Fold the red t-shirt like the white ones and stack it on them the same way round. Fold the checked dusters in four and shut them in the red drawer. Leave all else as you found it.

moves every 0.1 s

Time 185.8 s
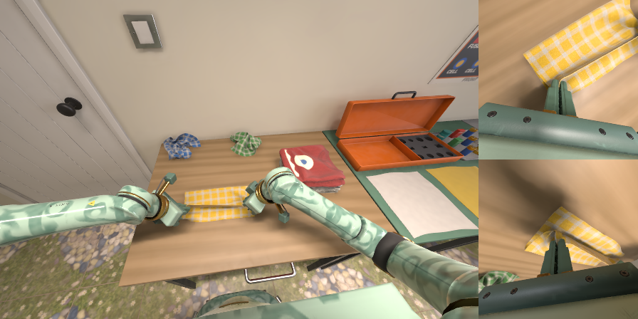C549 R509635316462589527442500419002e590604266 L457635307529589536578501437002e379562258 E492548

R500503496 L500503497
hold
hold
hold
R501500499500501501500 L501500498
R501502498501502501500 L501501497501499499500
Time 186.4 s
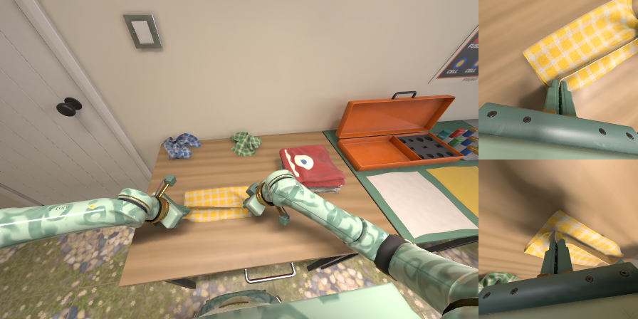C549 R509636315462588528441500419002e590605265 L457636306529588537578500438002e378563258 E492548

R501503496502503502500 L501503495502498499500
R500503495502503502500 L501503495502497499500
R500503495502504503500 L501504494502497498500
R501504495502504503500e502505487 L501504495503497498500
R501504495502503503500e502505486 L501504494503497498500
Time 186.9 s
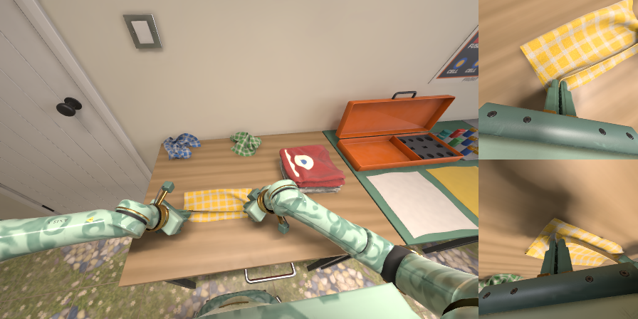C549 R509638313460586533436500423002e592606260 L457638304530586542581500442002e378566255 E492548

R501504495502503502500 L500504494503496498500
R500504496502503502500 L500504494502497498500
R500504495501503502500 L501504494502497499500
R501505496501503502500 L501503495502498499500
R501505497 L501502496502498499500
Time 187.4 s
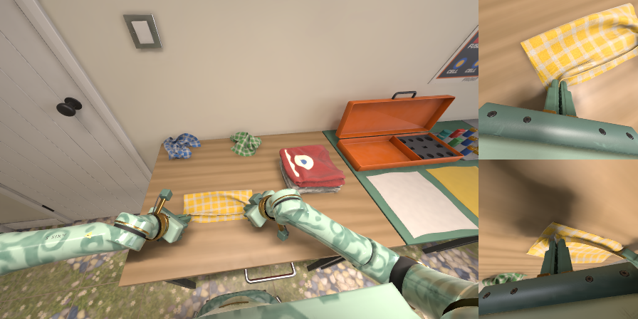C549 R509639311458582538432500426003e593608254 L457640301530583547584500446002e377569251 E492548

R501505497
L500500500500500500500
hold
L500500500
R500500500500500500500
